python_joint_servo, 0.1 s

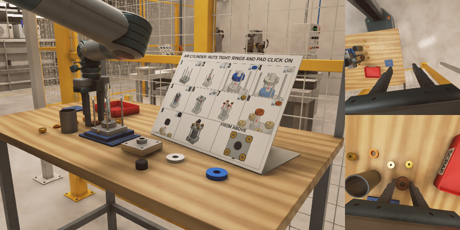R joints 64 25 -88 100 -115 85 -14, 545 -73 853, 0 0 -100, 100 1 0, 47. L joints 118 57 -93 98 -72 107 -136, 560 383 1296, 0 -1 -100, -1 100 -1, 70. Torso joints 814. Base. Camera -100 -953 1140, 76 60 -24, 62 -79 -1
right.servo_j([1.123, 0.435, -1.544, 1.749, -2.000, 1.487, -0.251])
right.gripper.move(0.047)
left.servo_j([2.052, 0.992, -1.631, 1.712, -1.250, 1.867, -2.373])
left.gripper.move(0.070)
torso.move(0.814)
base.move(0.000, 0.000, 0.000)

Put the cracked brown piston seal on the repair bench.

right.servo_j([1.122, 0.433, -1.546, 1.745, -2.001, 1.485, -0.252])
right.gripper.move(0.062)
left.servo_j([2.051, 0.991, -1.631, 1.710, -1.251, 1.867, -2.374])
